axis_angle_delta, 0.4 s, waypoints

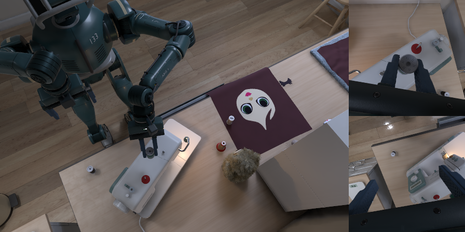R 405 -97 515, 0 0 -100, 0 100 0, 110. L 613 50 391, 60 -21 -77, -33 -94 0, 27. Camera 841 -11 1208, -34 22 -91, 49 87 3

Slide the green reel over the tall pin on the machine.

right position: 0.0 0.0 0.0
left position: -0.5 -3.1 -0.1; rotation: -0.13 -0.05 -0.99 1.5; gripper: 2.2
